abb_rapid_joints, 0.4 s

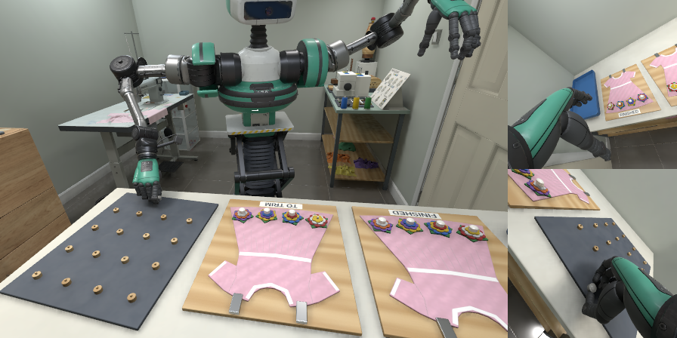R joints 84 108 -113 129 -139 27 -138, 353 -387 806, 2 1 -100, 100 8 2, 12, tips 18 28 107, 17 66 108, 6 43 74, -10 40 66, -22 39 59. L joints 17 110 19 103 106 -77 20, 447 396 1220, 0 0 -100, -100 0 0, 96, tips 15 12 123, 21 -106 124, 4 -106 125, -13 -107 122, -28 -104 102. Torso joints 247. Base. Camera 1083 -152 1264, -89 10 -45, 13 99 -3
T_ROB_R: MoveAbsJ [84.3,108.1,-113.1,128.8,-139.0,26.8,-137.6], vmax, fine, tool0;
T_ROB_R: g_MoveTo 11.6;
T_ROB_R: Set_thumb [17.8,28.0,106.8];
T_ROB_R: Set_index [17.3,65.9,107.9];
T_ROB_R: Set_middle [5.8,43.5,74.0];
T_ROB_R: Set_ring [-9.6,40.1,65.8];
T_ROB_R: Set_little [-21.7,38.9,59.1];
T_ROB_L: MoveAbsJ [17.0,110.0,19.4,103.4,105.6,-77.4,19.5], vmax, fine, tool0;
T_ROB_L: g_MoveTo 96.0;
T_ROB_L: Set_thumb [15.0,12.0,123.1];
T_ROB_L: Set_index [21.1,-105.7,124.2];
T_ROB_L: Set_middle [4.0,-106.2,125.3];
T_ROB_L: Set_ring [-12.5,-106.9,121.5];
T_ROB_L: Set_little [-28.2,-104.4,102.2];
Set_torso [247.1];
Set_base [0.0,0.0,0.0];

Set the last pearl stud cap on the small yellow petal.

T_ROB_R: MoveAbsJ [84.3,108.0,-113.4,128.6,-139.5,26.6,-137.2], vmax, fine, tool0;
T_ROB_R: g_MoveTo 7.6;
T_ROB_R: Set_thumb [17.9,33.0,106.8];
T_ROB_R: Set_index [18.3,60.8,107.9];
T_ROB_R: Set_middle [5.7,43.6,74.2];
T_ROB_R: Set_ring [-9.6,40.1,65.6];
T_ROB_R: Set_little [-21.4,39.1,59.0];
